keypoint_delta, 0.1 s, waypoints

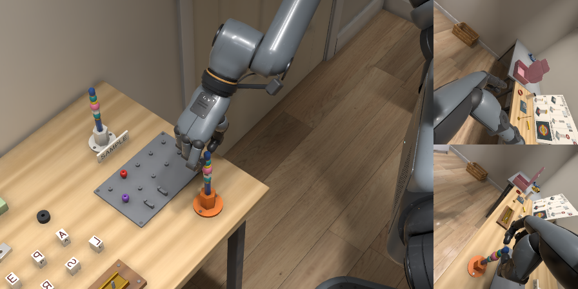R -22 944 743, -1 100 0, -64 0 -76, 8, tips 17 29 107, 26 64 109, 6 43 75, -13 40 66. L 48 756 214, -85 26 46, 34 -39 86, 96, tips 17 13 122, 29 -106 123, 6 -107 125, -18 -107 121. Base. Camera 1099, 0 77 63, 100 0 0

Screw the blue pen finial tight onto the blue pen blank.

R501501498483499511514499489t500500500i500499500m500500500r500500499 L500499501499501501499501500 B501500500
